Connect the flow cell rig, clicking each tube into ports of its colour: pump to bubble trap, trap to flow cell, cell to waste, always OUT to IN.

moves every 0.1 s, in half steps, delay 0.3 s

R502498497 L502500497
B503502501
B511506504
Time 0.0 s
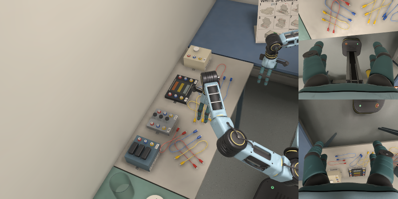C550 R614830550500600500445500416112t519434631i519566631m481566631r481434631e690768546 L531820491500600500555500584112t519566631i519434631m481434631r481566631e545778416

R497500498 B522512507
B532517510
L488504497 B540522513
B546525515
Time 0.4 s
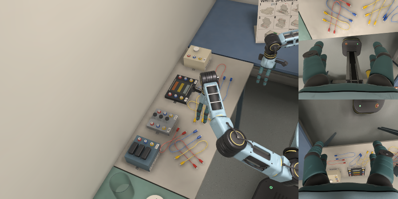C550 R611830550499600500446499416112t519434631i519566631m481566631r481434631e687768547 L528820490499600500554500584112t519566631i519434631m481434631r481566631e543778416

R499498497 B549527516
B550528516
B548527515
B544524514
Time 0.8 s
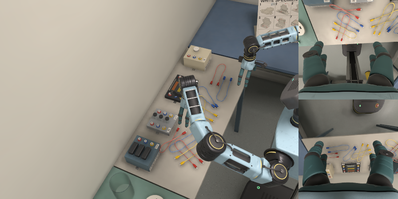C550 R583831550500600500449500414112t519434631i519566631m481566631r481434631e664768549 L503820486500600500551500586112t519566631i519434631m481434631r481566631e525778413

B537520512
B529516510
B519510506
hold
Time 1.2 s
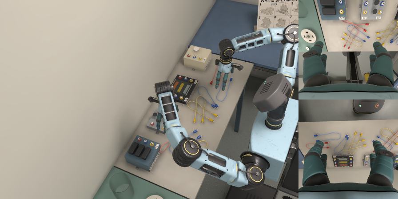C550 R555830548500600500453500412112t519434631i519566631m481566631r481434631e635769551 L478820481500600500547500588112t519566631i519434631m481434631r481566631e502778409

hold
hold
hold
hold
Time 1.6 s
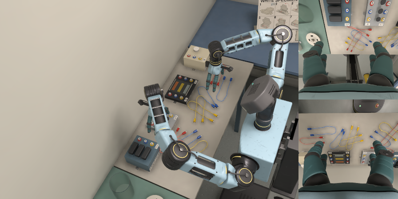C550 R545830547500600500455500411112t519434631i519566631m481566631r481434631e623769552 L469821479500600500545500589112t519566631i519434631m481434631r481566631e492778406

hold
hold
hold
hold
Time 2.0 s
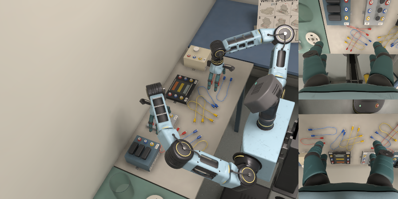C550 R547830547500600500455500411112t519434631i519566631m481566631r481434631e623768552 L470820479500600500545500589112t519566631i519434631m481434631r481566631e493778407

hold
hold
hold
hold
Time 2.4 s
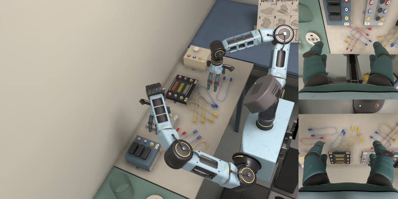C550 R547830547500600500455500411112t519434631i519566631m481566631r481434631e623768552 L471820479500600500545500589112t519566631i519434631m481434631r481566631e493778407

R487502494492494502500t500504500i500496500m500496500r500504500 L503500495t500495500i500505500m500505500r500495500
R474506493482486505500t500512500i500488500m500488500r500512500 L505500492503502495500t500488500i500512500m500512500r500488500
R465508495470470507500t500512500 L512504481514506483500t500488500i500512500m500512500r500488500
R467508500463458510500t500511500i500489500m500489500r500511500 L518510471525512468500t500489500i500511500m500511500r500489500
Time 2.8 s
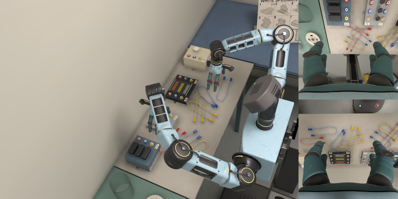C550 R546830547500600500455500411112t519434631i519566631m481566631r481434631e623768552 L470820479500600500545500589112t519566631i519434631m481434631r481566631e493778407

R472506503464448508500t500511500i500489500m500489500r500510500 L525514464537518457500t500489500i500511500m500511500r500489500
R476506501469444508500t500511500i500489500m500489500r500511500 L529514459545524448500t500489500i500511500m500511500r500489500
R476506501473440509500t500511500i500490500m500490500r500511500 L529512459552526445500t500489500i500511500m500511500r500489500
R476506501477438509500t500511500i500490500m500490500r500510500 L529512459557526444500t500489500i500511500m500511500r500489500
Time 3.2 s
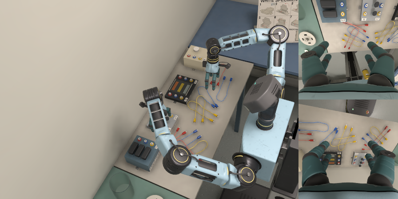C550 R541832547498598482472482406088t519449631i519552632m481552632r481447632e619772555 L473821477511599508549487586087t519551631i519448631m481448631r481552631e491780402

R475508503480436513500t500511500i500489500m500489500r500511500 L527514461562526447500t500489500i500511500m500511500r500489500
R475510503482436517500t500512500i500489500m500489500r500511500 L529514462564524451500t500488500i500511500m500511500r500489500
R475510503482434521500t500512499i500489499m500489499r500511499 L529514462567520455500t500488500i500512500m500512500r500488500e506578423
R475510503480432528500i500488499m500488499r500512499 L531514463568516456500t500492500i500512500m500512500r500488500e513576428
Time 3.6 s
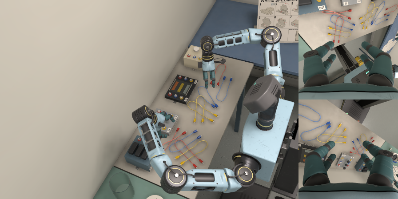C550 R537833547503594467506467406061t519463632i519540632m481540632r481460632e612775559 L478824471543584532550448569060t519537631i519461632m481461632r481539631e487791387

R472512503481432533500t500506500i500489500m500489500r500511500 L533518464570510457500t500494500i500506500m500506500r500493500e520578432
R470514502482432539500t500504500i500495500m500495500r500505500 L532522468571504460500i500506499m500506499r500494499e525574435
R469514500485434545500t500500501 L529530476565494461500t500494499i500508498m500508498r500492498
R469512500489434550500t500510497i500486496m500486496r500514496 L529536485561486460500t500486495i500522493m500522493r500479493
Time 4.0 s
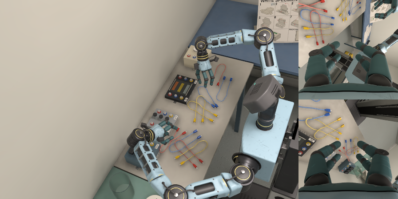C550 R532834547506591459541460418037t519475631i519529631m481529631r481471631e605778560 L483825466564558550541419541036t519525631i519473632m481473632r481528632e487805374

R471510498494436553500t500501500i500498500m500498500r500502500 L526542493554478461500t500500499i500501500m500501500r500499500
R471510498502440556500t500509497i500486496m500486496r500514496 L523544501545472462500t500505502
R472508496508444558500t500496501i500504501m500504501r500496501 L517546506535466463500t500507502
R470506495513446561500 L514546511528462463500
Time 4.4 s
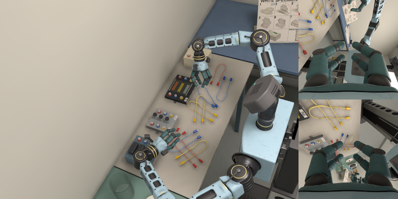C550 R526837548501588452581471449019t519483630i519518630m481518630r481482630e602782562 L489830463572514568517401502010t519514629i519488628m481487628r481513628e492817363

R473504494520450562500i500507502m500507502r500493502e529526511 L512544515520460465500
R473504494526454564500e538530510 L514542516510458466500
R475504494529458566500 L513540517502460468500
R477504492534462566500 L511540519494460468500
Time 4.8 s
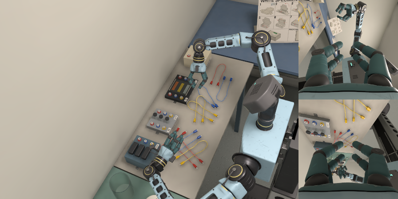C550 R520839547487588454598503480022t519480631i519518630m481518630r481482630e603785564 L491837464557484581497402482025t519521631i519480631m481480631r481520631e497826357

R479502492535468568500 L510538518488462471500
R482504491536472570500 L510536521482464469500
R485508490535478572500 L509534523474468469500
R488510492534484574500 L508534524469470471500
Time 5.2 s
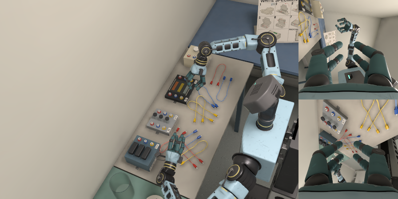C550 R515840547464586464591541508025t519479631i519520631m481520631r481480631e611791565 L492843468532474591483404479025t519521631i519479631m481479631r481521631e502830352

R491512492531490574500 L510534525463474472500
R494516494530496576500 L507534526461476473500
R499520494528500575500 L509532527458480473500
R502520494527502569500 L506532528456482472500
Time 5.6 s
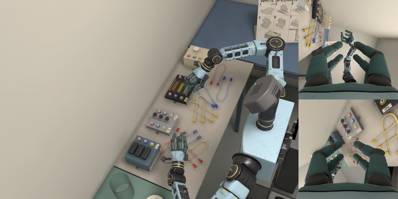C550 R511841546435571474565570530025t519479631i519520631m481520631r481480631e622800565 L493850472510485598469406488025t519521631i519479631m481479631r481521631e506832349

R506520494525500561500 L507528526458484476500
R506520494526496552500 L506524525460486477500
R509520496528492549500 L506526525459488479500e483516530
R510522499536486547500 L503526528456488479500
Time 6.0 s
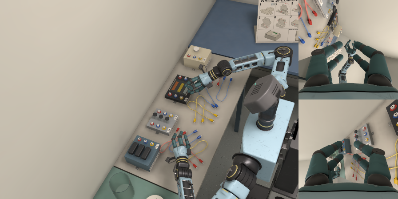C550 R510844546411542483531585543025t519479631i519520631m481520631r481480631e634814562 L493856477498508600454411506025t519521631i519479631m481479631r481521631e506832349

R510518499548478536500 L506526528459490483500
R508514498561470527500 L504522527461490487500
R510514495565464525500 L502524530457490489500
R512520496564462529500e480494509 L502528534452488490500
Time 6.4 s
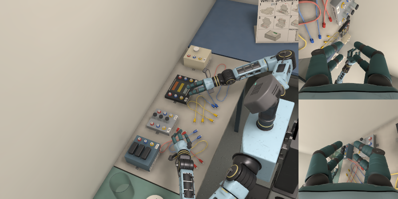C550 R511847546403518484505580560025t519479631i519520631m481520631r481480631e639818559 L494861482493532594443421523025t519521631i519479631m481479631r481521631e504835353

R515524498564460534500e475496510 L503530540445488493500
R519526500562462537500 L504532543440490497500
R521526501559470538500 L504530545437492505500
R522526502553480536500e469478516 L504528545438496512500
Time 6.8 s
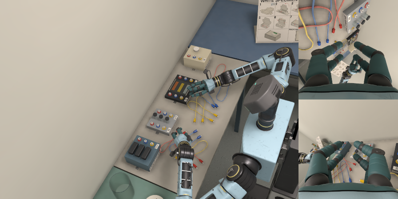C550 R513849545405511470479552583025t519479631i519520631m481520631r481480631e636815561 L494866487491556583436433538025t519521631i519479631m481479631r481521631e498839363

R523524501542494534500e476482511 L505524541442502517500
R522522500531508529500e486488508 L502522537446504518500
R520522498520522520500e513514494 L502522534450508515500
R515522498512532510500e533530481 L501522536451510514500
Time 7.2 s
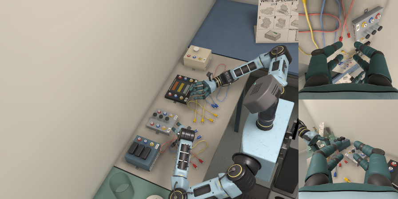C550 R516854545410503457458516589025t519479631i519520631m481520631r481480631e632813563 L494872495486580558436448556025t519521631i519479631m481479631r481521631e491839385

R515522498507532500500e551556468 L500528540449516510500
R516524501503526495500e552554467 L498532544446518503500
R516522501 L499538539451516488500
R515524502 L497542531459508471500
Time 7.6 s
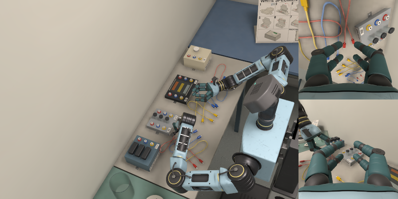C550 R519858546405498469469500595025t519479631i519520631m481520631r481480631e633814562 L494877501481593532443463573025t519521631i519479631m481479631r481521631e490835406

R512520503501502498500 L497538519469500473500
R509516501 L499532509477496480500
R507508500 L500520500487496491500
hold
